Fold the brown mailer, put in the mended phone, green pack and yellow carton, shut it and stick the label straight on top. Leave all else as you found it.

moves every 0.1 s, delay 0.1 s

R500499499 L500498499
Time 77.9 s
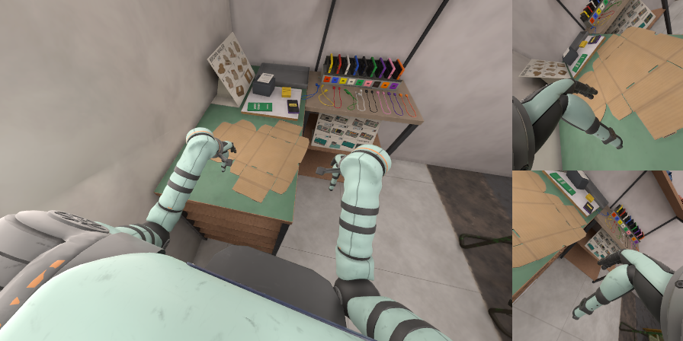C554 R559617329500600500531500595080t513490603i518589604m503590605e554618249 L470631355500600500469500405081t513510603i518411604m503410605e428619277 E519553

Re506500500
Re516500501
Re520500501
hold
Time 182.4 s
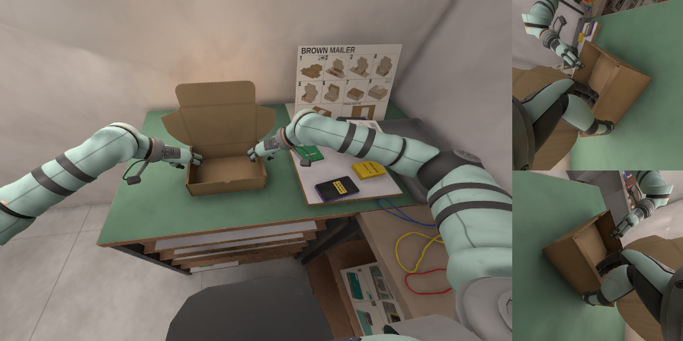C553 R505611344491594534401496487040t512513605i518566605m503565605e596567301 L447611335499594535402505483040t512487605i518434605m503435605e382574259 E492544

R500488499495500500500 L499485497498505501500t500506500i500494500m500494500
R500480499492501499500 L497474498497508502500
R499472499488502499500 L495464500496511502500
R504475498488505499500t500495500i500505500m500505500 L491459503495514502500
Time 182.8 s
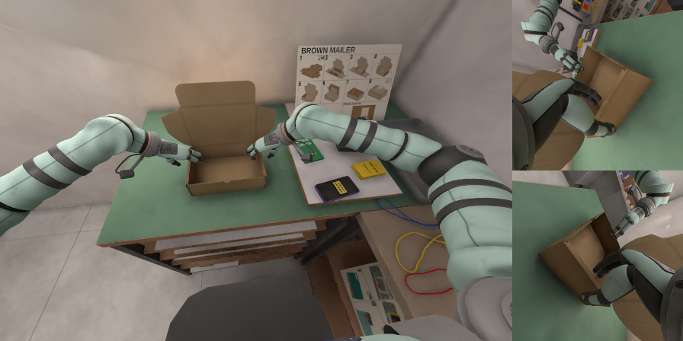C553 R505606344492596527401495488040t512513605i518566605m503565605e595564302 L447605334500595532401504489050t512492605i518429605m503429605e382570261 E492544

R512486494493509500500t500489500i500511500m500511500 L486458507495514502500
R523494490497514501500t500484500i500515500m500515500 L483459510495514502500
R534496487498520502500t500486500i500513500m500514500 L482460510495514503500
R540496485497524502500 L482461510495514503500
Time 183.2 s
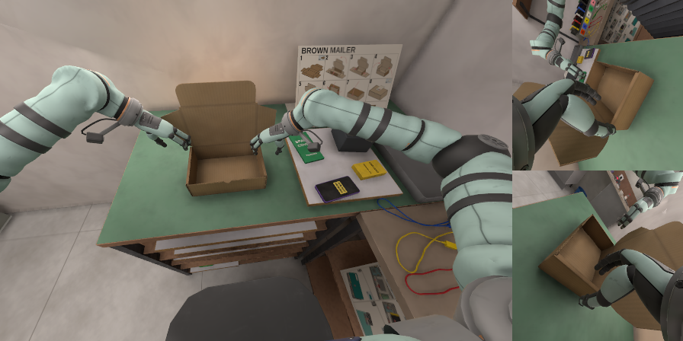C553 R510600341495599516400495502060t512503605i518576605m503576606e600558301 L441588337504597525401501510051t512492605i518429605m503429605e384559268 E492544

R540496484496525501500 L482461510495514502500
R539496484496525501500 L484465509495512502500
R539496484496525501500 L487473508497509502500
R540496484496525501500 L492483504498506502500
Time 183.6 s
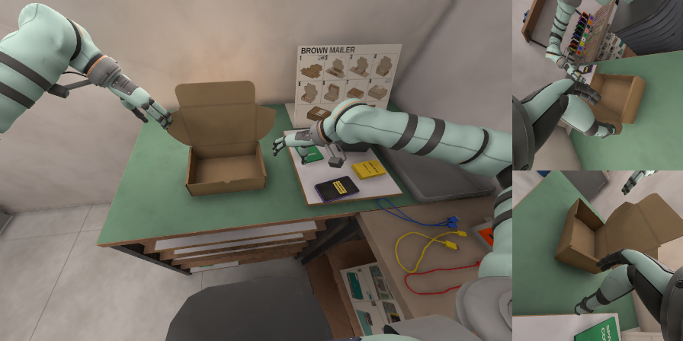C553 R528598335498599513408493539077t512495605i518584605m503584606e615551288 L433571341505598516405500531051t512492605i518429605m503429605e391546276 E492544

R540496484497525502500
R539496484497525502500 L499498499
R539496484496525501500
R536497486496525501500 L500499499
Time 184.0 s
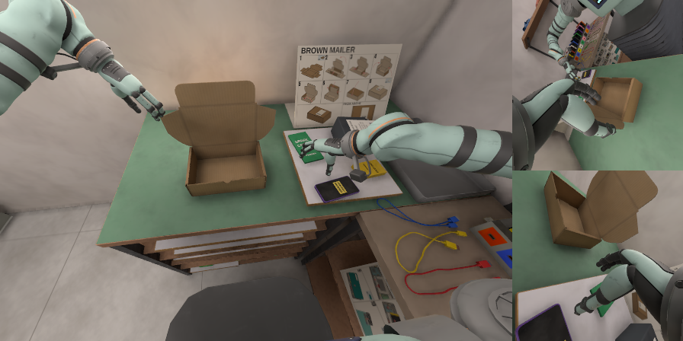C553 R545597329499600508430494571077t512495605i518584605m503584606e625540273 L431567343505599514407499536051t512492605i518429605m503429605e394543279 E492544

R531498489496526501500
R527504490497522501500
R525514490498515501500
R520521491498508500500
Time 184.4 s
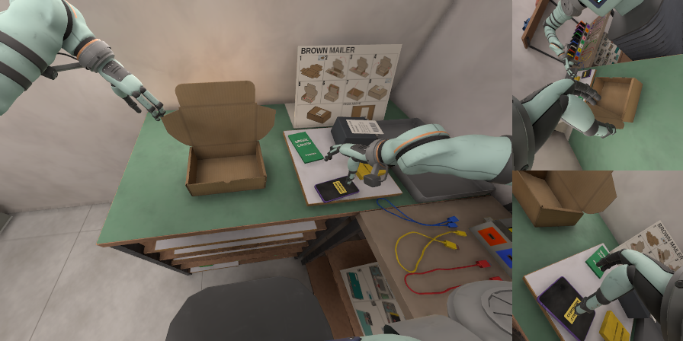C553 R558597325500600503457497590077t512495605i518584605m503584606e628531261 L431567343505599514407499536051t512492605i518429605m503429605e394543279 E492544

R511522495
R504517498
R500507498
hold
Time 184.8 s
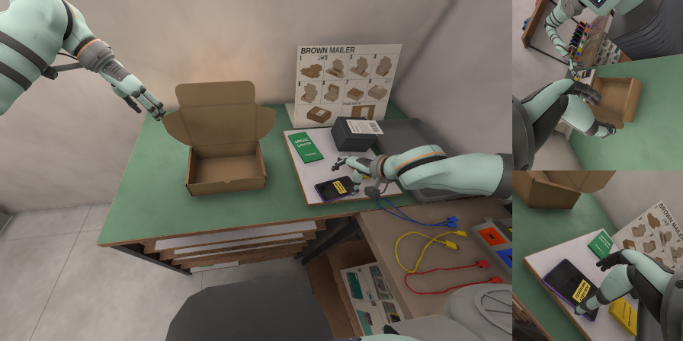C553 R566607322500600501467499594077t512495605i518584605m503584606e629531260 L431567343504599514407499536051t512492605i518429605m503429605e394543279 E492544

R499498499
hold
hold
hold
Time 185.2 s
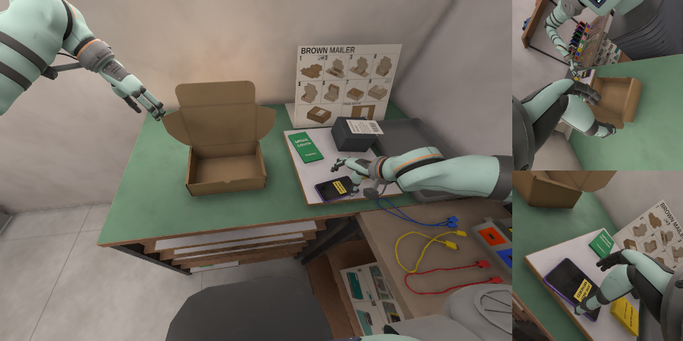C553 R566607322500600501467499594077t512495605i518584605m503584606e629532260 L431567343504599514407499536051t512492605i518429605m503429605e394543279 E492544

L499499498
hold
R499498499
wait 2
R500507499
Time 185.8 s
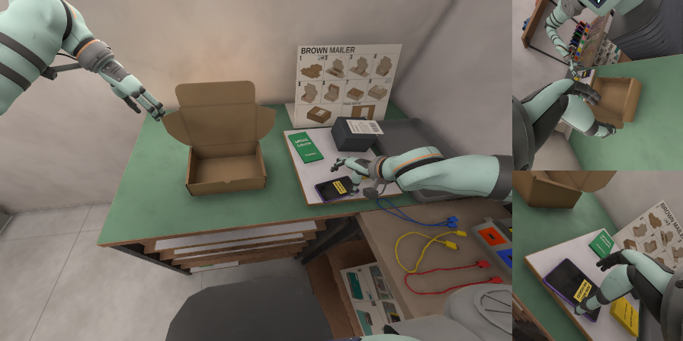C553 R565607322500600501467499594077t512495605i518584605m503584606e629532260 L430567343504599514407499536051t512492605i518429605m503429605e394543279 E492544

R500515499
R500520500
R501521500
R500516499501501500500
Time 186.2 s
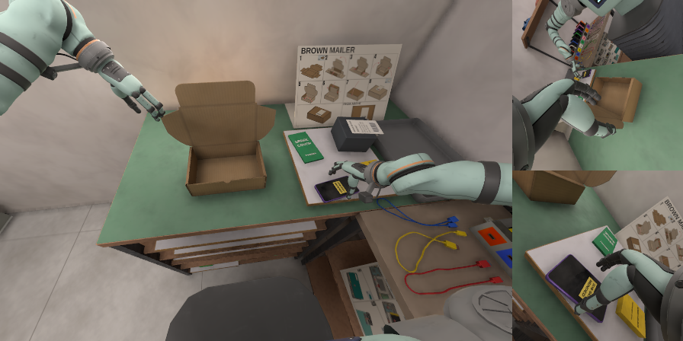C553 R566613322500600501467499594077t512495605i518584605m503584606e629536262 L430567343504599514407499536051t512492605i518429605m503429605e394543279 E492544

R500509499
R500503498
hold
R499499499m500499500
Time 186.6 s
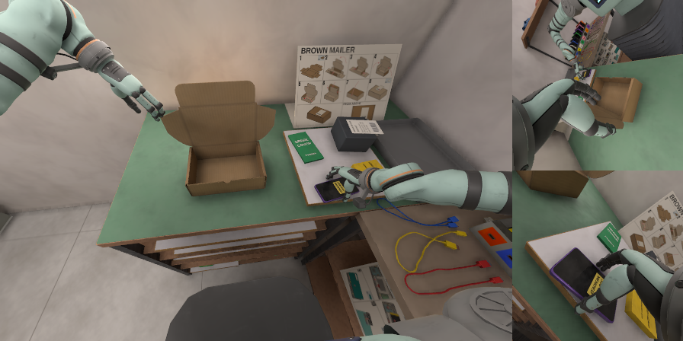C553 R566618322500600502468498595077t512495605i518584605m503585605e629540263 L430567343504599514407499536051t512492605i518429605m503429605e394543279 E492544

Rt500502500i500497500m500497500
Rt500505500i500495500m500495500
Rt500503500i500495500
Rt500499500i500495500m500495500
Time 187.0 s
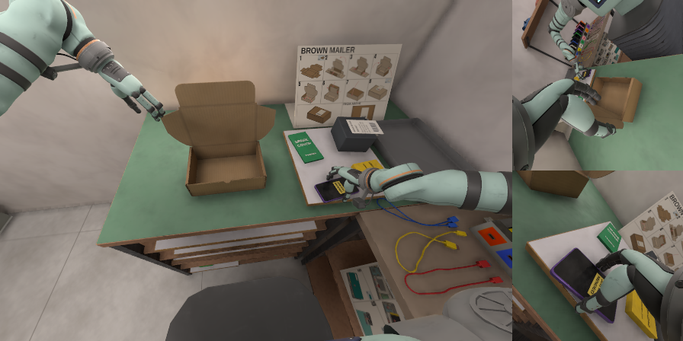C553 R566618322500600502468498595072t512496604i518580605m503583605e629540263 L430567343504599514407499536051t512492605i518429605m503429605e394543279 E492544

Ri500495500m500495500
Ri500495500m500495500
Ri500501500m500495500
Ri500502500m500495500
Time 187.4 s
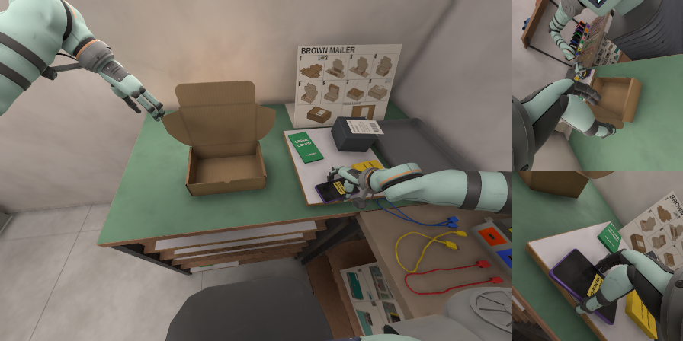C553 R566618322500600502468498595069t512495604i518574605m503579605e629540263 L430567343504599514407499536051t512492605i518429605m503429605e394543279 E492544

Rm500495500
Rm500495500
Rm500495500
Rm500495500
Rm500495500
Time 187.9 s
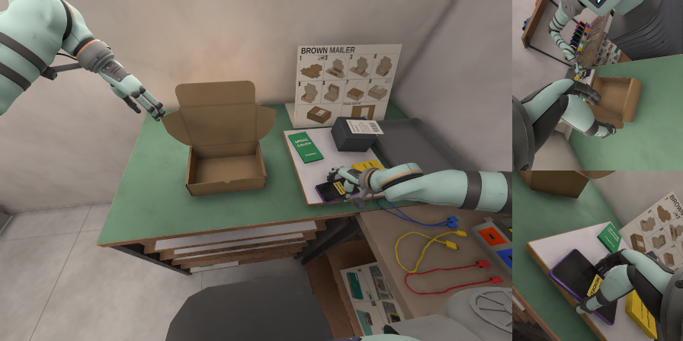C553 R566618322500600502468498595068t512495604i518577605m503574605e629540263 L430567343504599514407499536051t512492605i518429605m503429605e394543279 E492544

Rm500495500
hold
Rm500498500
Rt501506501i500496500
Rt501511502i500493500m501497500
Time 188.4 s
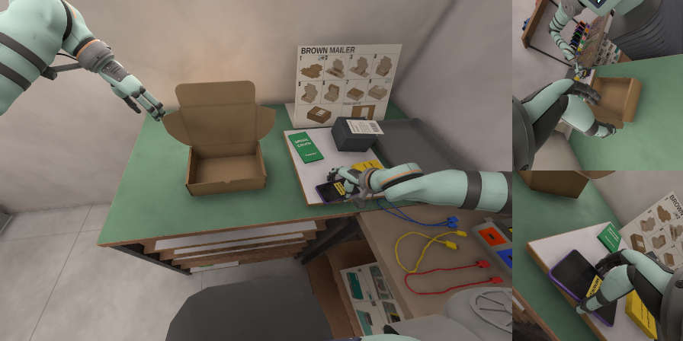C553 R566618322500600502468498595067t512494604i518577605m503572605e629540263 L430567343504599514407499536051t512492605i518429605m503429605e394543279 E492544

Rt501515502i499491500m501495500
R500496499
R500491499t500513501i500493500m500493499
R499485500
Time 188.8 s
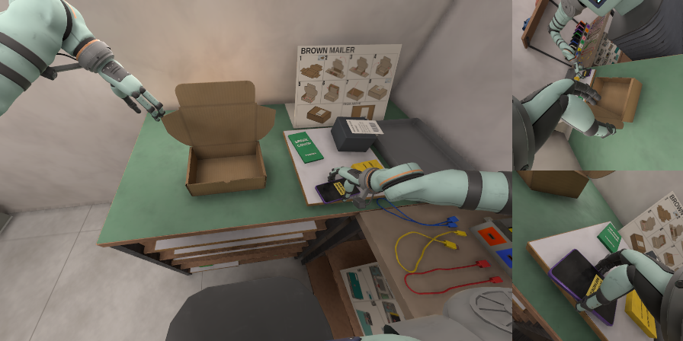C553 R566618322500600502468498595062t513498605i517572605m504573605e629540263 L430567343504599514407499536051t512492605i518429605m503429605e394543279 E492544

R499483499m500493499
R500487498
hold
hold
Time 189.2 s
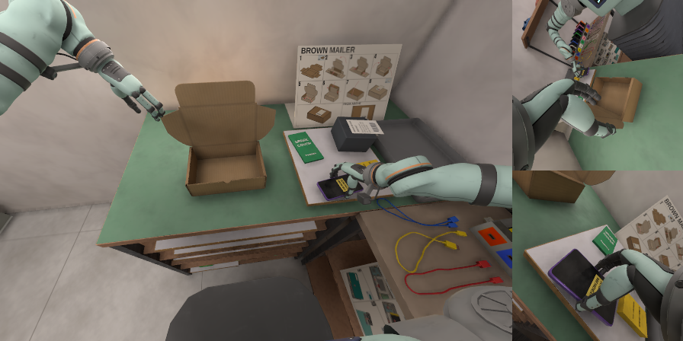C553 R566612322500600502468498595061t513498605i518572605m503572605e629536262 L430567342504599514407499536051t512492605i518429605m503429605e394543279 E492544

hold
hold
R498487499
R494475500
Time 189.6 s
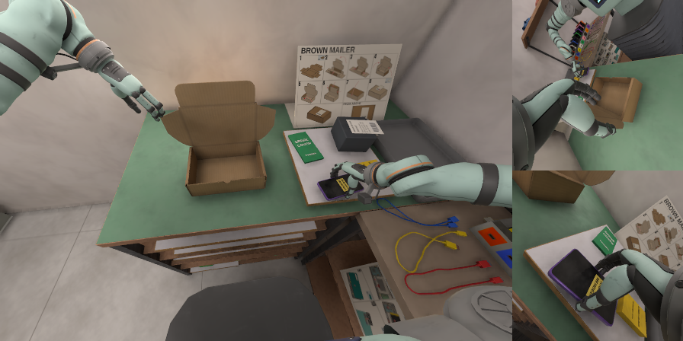C553 R566612322500600502468498595061t513498605i518572605m503572605e629536262 L430567342504599514407499536051t512492605i518429605m503429605e394543279 E492544

R480471504500501500500
R464474507500502500500
R453482509500502500500e486531544
R449491509500502500500e477536552
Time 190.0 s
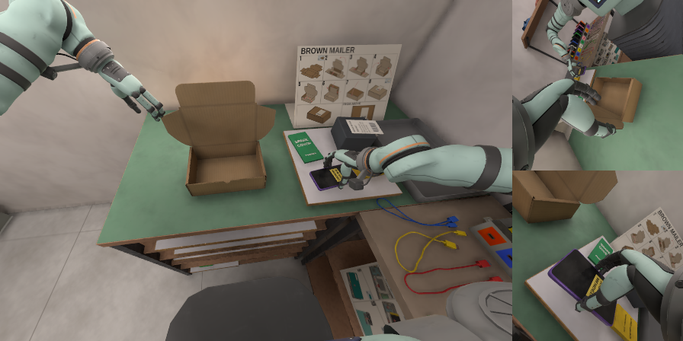C553 R557602324500600502469498595061t513498605i518572605m503572605e628537267 L430567343504599514407499536051t512492605i518429605m503429605e394543279 E492544

R447496509500503500500e468535555
R447496508500503500500
R448496508501503500500
R448496508501503500500
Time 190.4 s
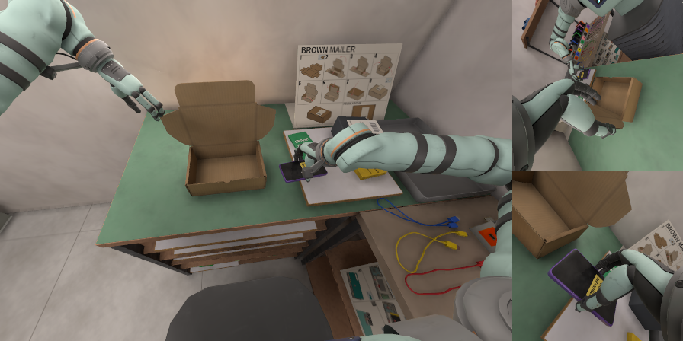C553 R531600328500600501474499596061t513498605i518572605m503572605e614551289 L430567342504599514407499536051t512492605i518429605m503429605e394543279 E492544

R448496508500503500500
R448496509500502500500
R448496509501502500500
R448496509501503501500
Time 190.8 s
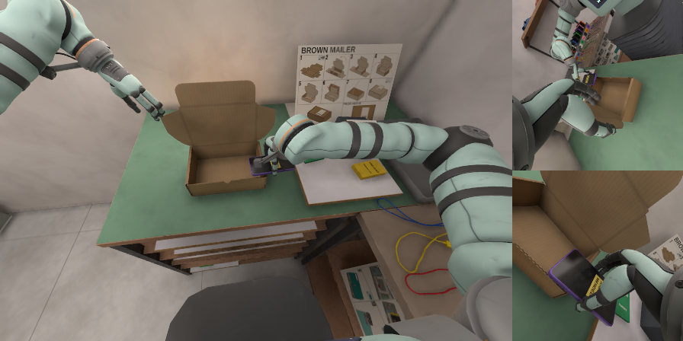C553 R508599332501600501478499597061t513498605i518572605m503572605e592557305 L431567342504599514407499536051t512492605i518429605m503429605e394542279 E492544

R448496509501503501500
R449498509501503501500
R453508508500502501500
R460519507500502501500
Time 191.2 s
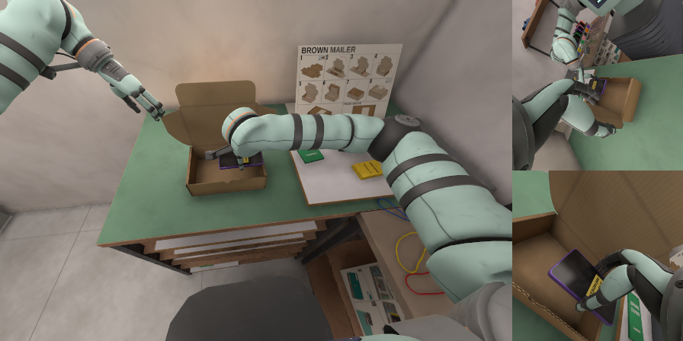C553 R485599336501600501482499598061t513498605i518572605m503572605e568557313 L431567342504599514407499536051t512492605i518429605m503429605e394542279 E492544

R476532505
R491541502
R500538500
R503528499
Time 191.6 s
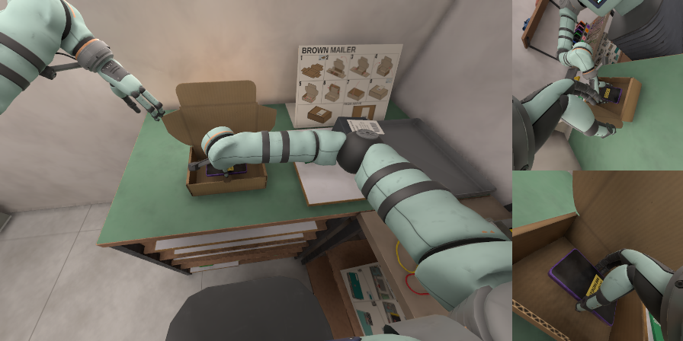C553 R476614338501600501484499599061t513498605i518572605m503572605e555566311 L431567342505599514407499536051t512492605i518429605m503429605e395542279 E492544

R503518499
R502510499t499509501i500495500m500495500
Rt500503500i500498500m500498500
R501500499t500499500i500501500m500501500
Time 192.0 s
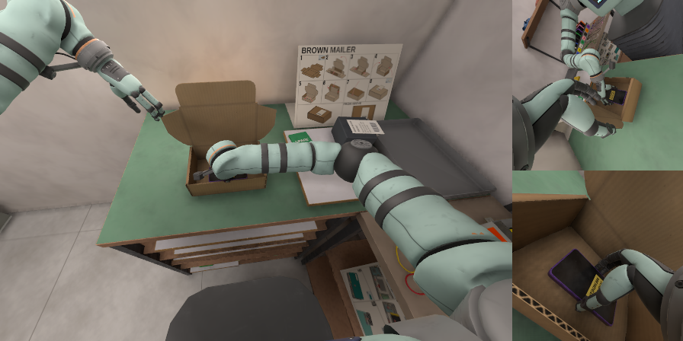C553 R476622338500600502484498599062t513498605i518572605m503572605e555571310 L431567342505599514407499536051t512492605i518429605m503429605e394542279 E492544

Rt500499500i500502500
Rt500499500i500502500m500502500
Rt500498500i500503500m500503500
Rt500497500i500503500m500504500
Rm500504500
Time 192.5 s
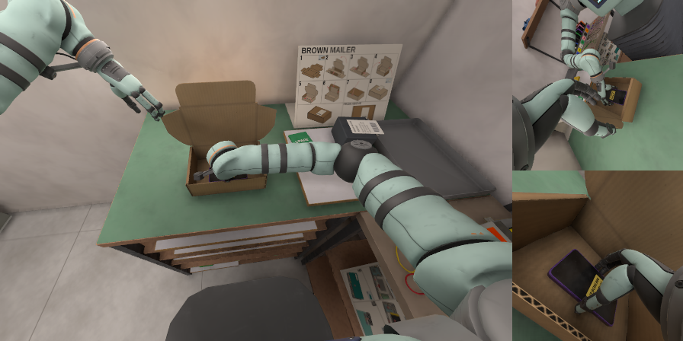C553 R476622338500600502484498599067t513495605i518575605m503574605e555572310 L431567342505599514407499536051t512492605i518429605m503429605e394543279 E492544

Rt500498499m500504500
hold
Rt500498499
hold
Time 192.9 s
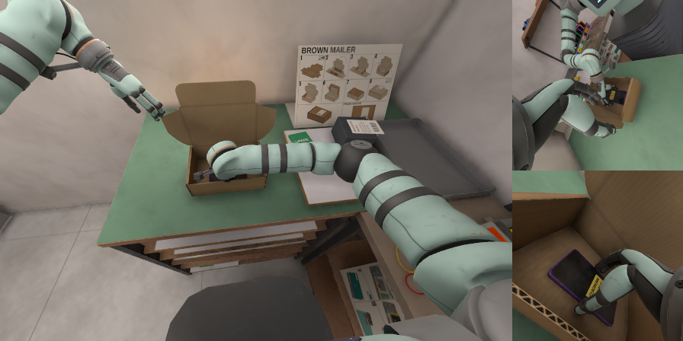C553 R476622338500600502484498599071t513494604i518577605m503578605e555572310 L431567342505599514407499536051t512492605i518429605m503429605e394543279 E492544

Rt500500501
Rt500501501
Rt500502501
Rt500502501m500500501
